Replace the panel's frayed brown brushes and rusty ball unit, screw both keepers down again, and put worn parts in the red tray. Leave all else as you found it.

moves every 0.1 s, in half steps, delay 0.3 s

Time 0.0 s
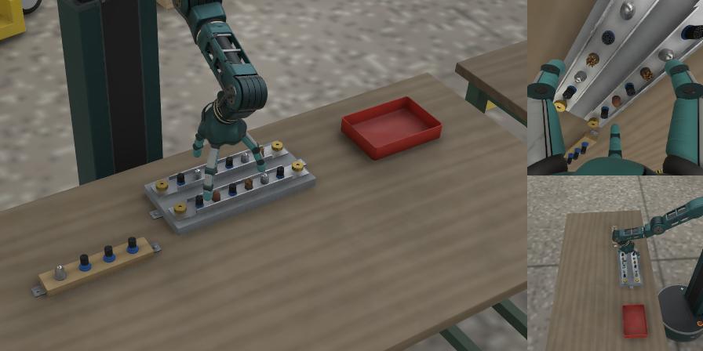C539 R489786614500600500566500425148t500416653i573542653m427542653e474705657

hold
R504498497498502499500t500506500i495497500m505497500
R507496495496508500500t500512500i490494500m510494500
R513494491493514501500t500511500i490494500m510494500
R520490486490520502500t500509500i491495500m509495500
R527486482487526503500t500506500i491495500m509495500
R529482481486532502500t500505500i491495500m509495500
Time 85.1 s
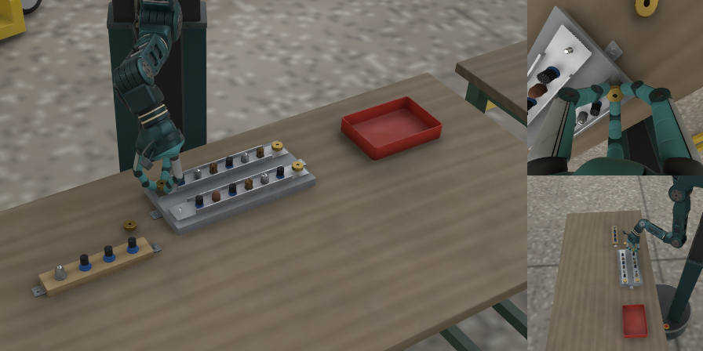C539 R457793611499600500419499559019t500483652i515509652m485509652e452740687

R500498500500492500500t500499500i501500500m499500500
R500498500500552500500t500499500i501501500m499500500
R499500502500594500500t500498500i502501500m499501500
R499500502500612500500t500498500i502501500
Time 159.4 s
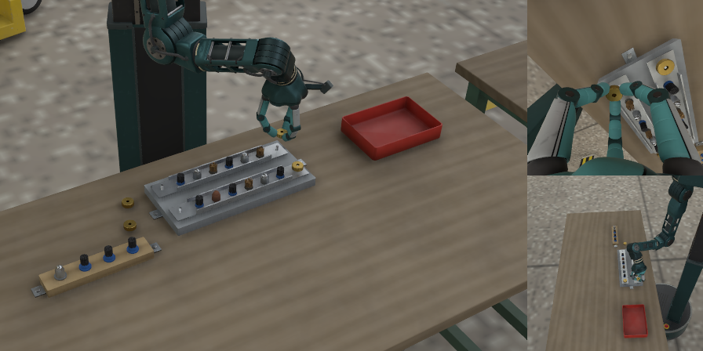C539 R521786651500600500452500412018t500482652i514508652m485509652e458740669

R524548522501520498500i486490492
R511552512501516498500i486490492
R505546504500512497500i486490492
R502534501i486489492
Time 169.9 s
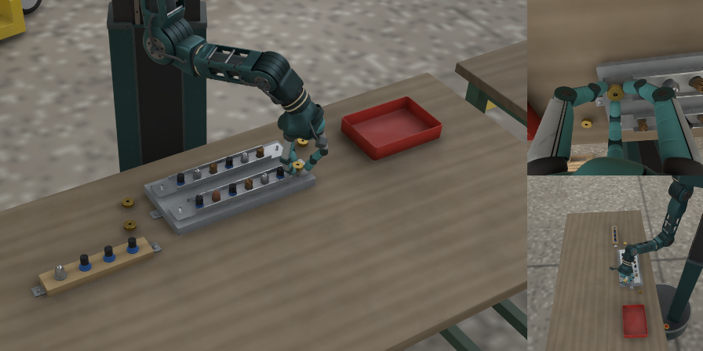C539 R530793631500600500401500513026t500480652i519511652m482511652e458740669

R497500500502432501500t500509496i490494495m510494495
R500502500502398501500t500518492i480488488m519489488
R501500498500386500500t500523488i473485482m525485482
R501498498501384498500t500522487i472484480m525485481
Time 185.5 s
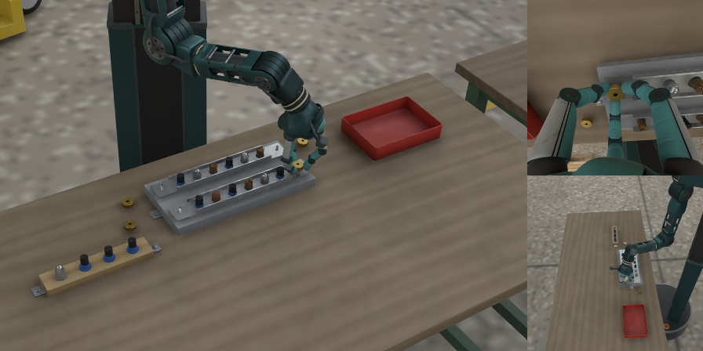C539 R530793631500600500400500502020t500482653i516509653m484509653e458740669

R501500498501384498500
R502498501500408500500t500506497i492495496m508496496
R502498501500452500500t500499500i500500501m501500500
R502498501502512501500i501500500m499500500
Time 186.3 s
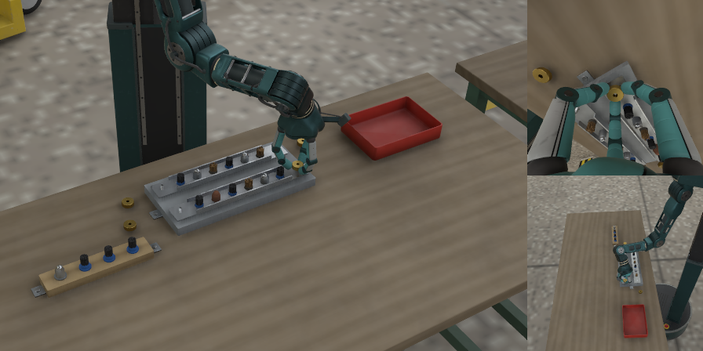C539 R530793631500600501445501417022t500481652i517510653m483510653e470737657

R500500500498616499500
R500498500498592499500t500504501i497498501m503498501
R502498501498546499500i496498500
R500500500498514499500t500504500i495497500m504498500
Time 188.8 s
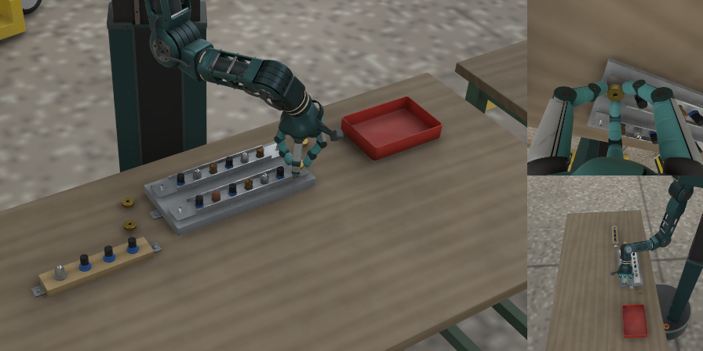C539 R530793631499600501404500473026t500478652i519511652m482511651e461740666

R500502500500502500500t500504500i500500499m504498500
R499502502500476500500t500499500i499499499m501500500
R499502502500432500500t500504498i492495496m506496497
R498502499500398500500t500508496i487492494m511494494
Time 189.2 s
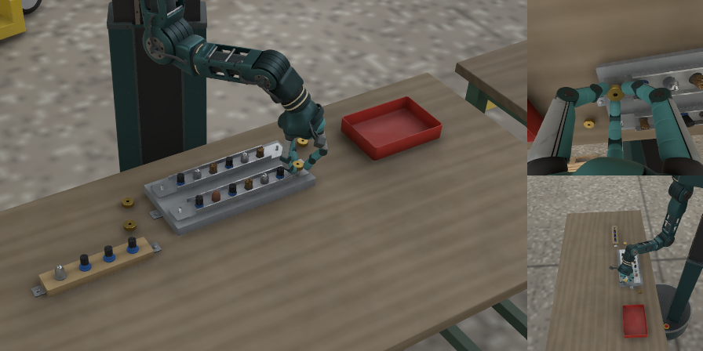C539 R530793631500600500401500513022t500481652i517510653m483510652e457740669

R501500498500386500500i489494495m509495495
R503498500500384500500t500509496i489493495m509495495
R503498500500384500500t500510496i487492494m510494495
R503498500503408500500t500505498i493496497m505497497
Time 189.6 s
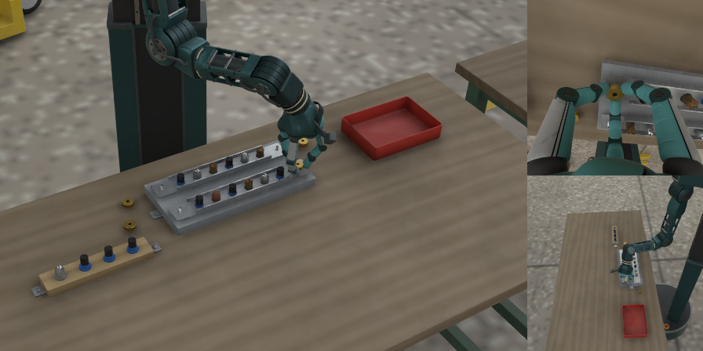C539 R530793631500600500404500473020t500481652i516509652m485509652e460740666

R502498501503454500500t500499500i500500499m501500500
R502498501500514500500i501501500m499500500
R502500501499570502500t500498500i501501500m499501500
R502500501499604502500t500498500i502501500m499501499
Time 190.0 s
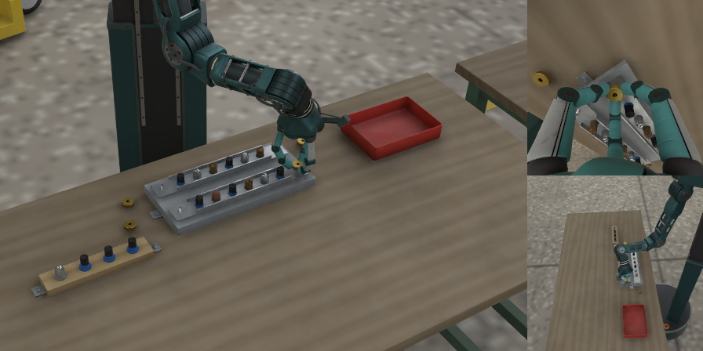C539 R530793631500600500451500413019t500482652i516509652m485509652e470737658

R499500502500616500500t500497500i502501500m499501499
R499500502498616499500i502501500
R500500500498616499500
R501498498498590499500t500504500i496498500m502499501
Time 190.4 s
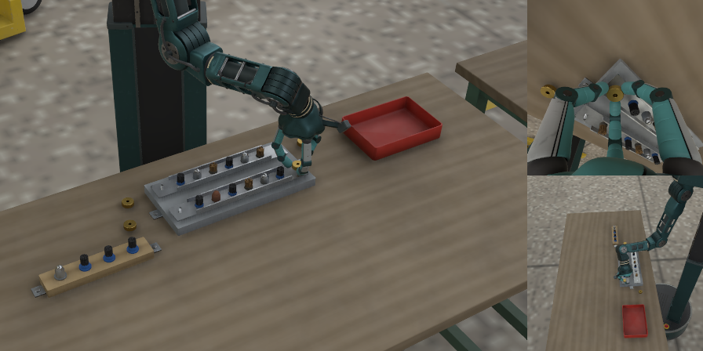C539 R530793631499600500423500437024t500479652i517510652m483510652e466738661

R501498498498548499500
R500500500t500504500
R499502502500500500500t500505500i499500500m504498500
R499502502500474500500t500502499i496498498m503498499
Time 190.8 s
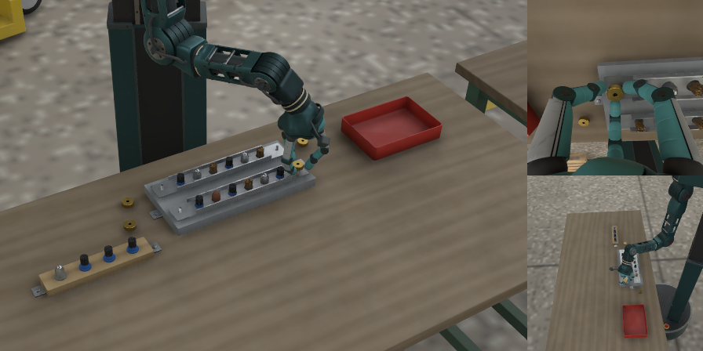C539 R530793631500600501400500509026t500478652i519511652m482510652e458740669

R499502502500430500500t500506497i490494495m509495496
R499502502500396500500t500511494i484491491m514492492
R500500500502384501500t500513494i483490491m515492492
R500500500502384501500m514492492
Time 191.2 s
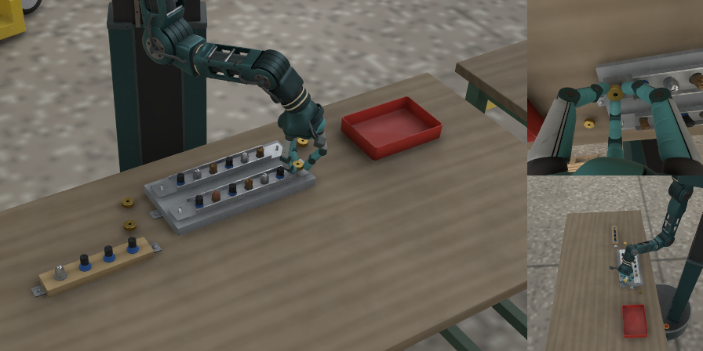C539 R530793631500600500400500509021t500481653i517510653m484509653e458740669

R500500500500386500500
R500500500501410498500t500506497i492495496m507496496
R500498500501452498500t500499500i500500501m501500500
R500500500500510500500i501501500m499500500
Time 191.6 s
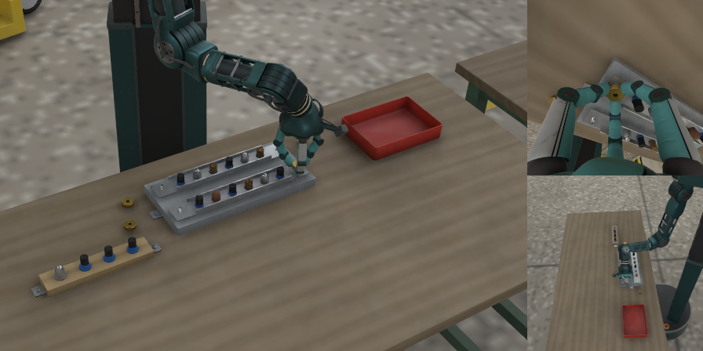C539 R530793631499600500423500436019t500482652i516509652m485508652e465738661

R500500500499568502500t500498500i501501500m499501500
R500500500502604501500t500498500i502501500m499501500
R499500502500614500500t500497500i502501500m498501500
R500500500500616500500t500498500
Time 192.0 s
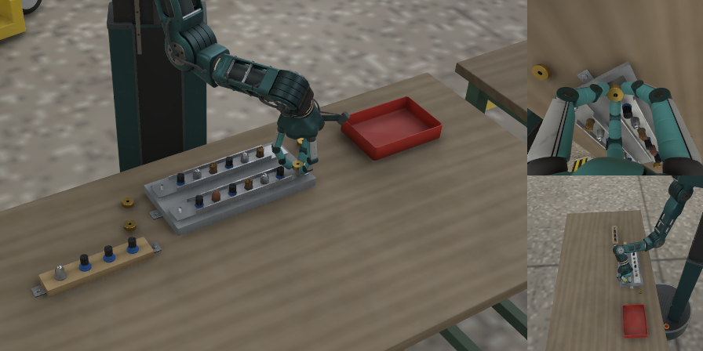C539 R530793631500600500451500413022t500481652i517510653m484509652e470737658

R500500500498616499500i502501500m498501500
R503498500498590499500t500504500i495497500m504498500
R502498501498544499500i495497500
hold
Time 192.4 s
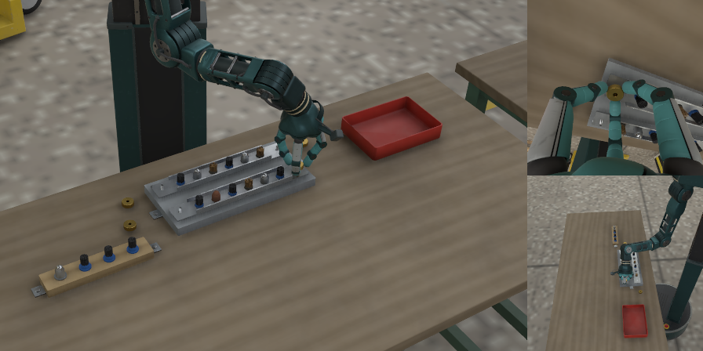C539 R530793631499600501404499473026t500478652i519511653m482510652e461740666

R500502500500502500500t500504500i499500499m500500499
R500502500500476500500t500502499i494497497m505497498
R499502502500430500500t500507497i488493494m512493494
R499500502500398500500t500511494i482490490m517490491
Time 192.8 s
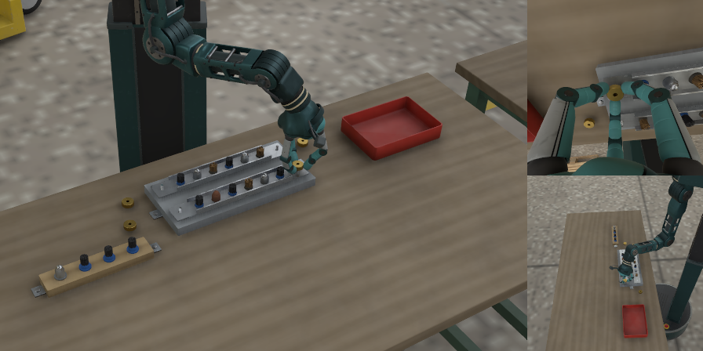C539 R530793631500600500401500514022t500481652i517510653m483510653e457740669

R500500500500386500500t500512494i482490490
R503500500500384500500
R502500501503384500500
R502498501503410500500t500506497i491495496m508495496
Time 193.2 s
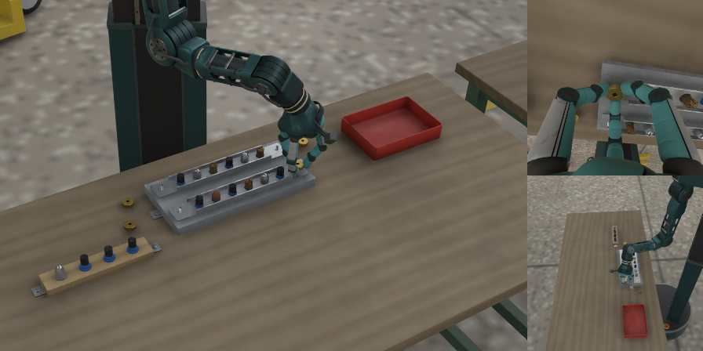C539 R530793631500600500404500473019t500482652i516509652m485509652e460740666

R502498501500454500500t500499500i499500500m501500500
R502500501500512500500i501500500m499500500
R502500501500570500500t500498500i501501500m499501500
R499500502499606502500t500498500i502501499m499501499
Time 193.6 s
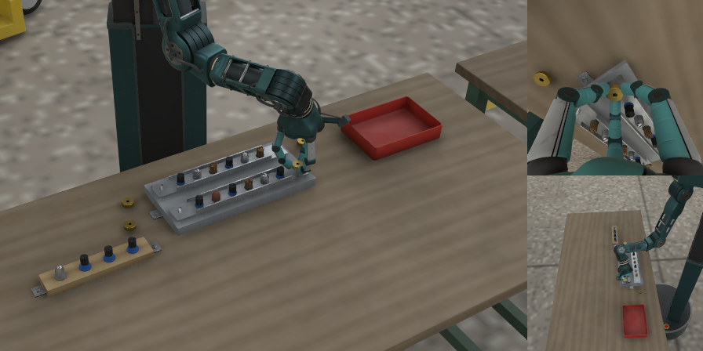C539 R530793631500600500450500413019t500482652i515509652m485509652e470737657

R499500502499616502500t500497500i502501500m499501499
R500500500500616500500i503502500
R500500500498616499500t500499500
R501498498497592497500t500504501i499500500m503498501
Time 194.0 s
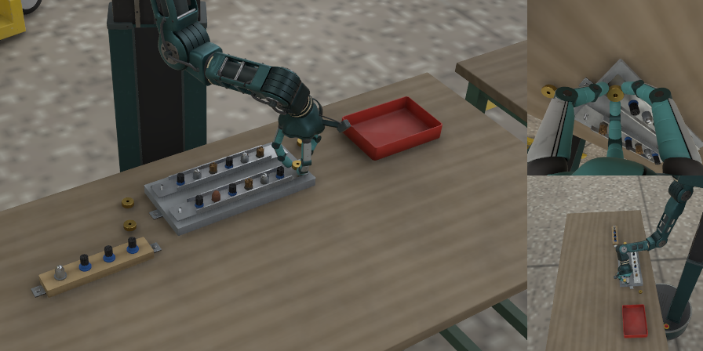C539 R530793631499600500423500437024t500480652i517510653m483510652e465738661

R501498498497548497500i499500500
Rt500504500
Rt500501499i498499499m501499499
Rt500505497i493496497m506497496
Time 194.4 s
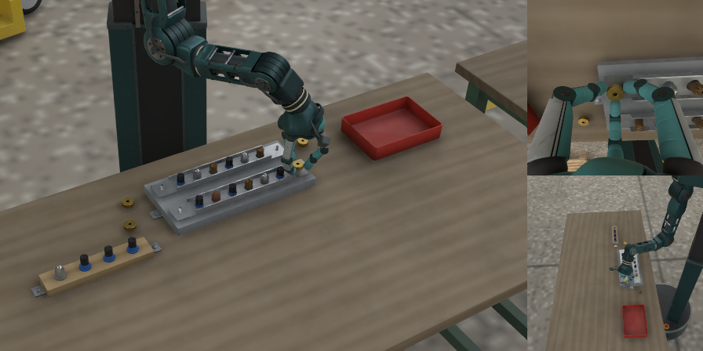C539 R530793631500600501400500509027t500479652i520511653m482510652e458740669

Rt500506497i492495496m508496496
hold
R500500500500476500500t500507497i492495496m509495496
R500500500502432501500t500509497i490494496m511494495
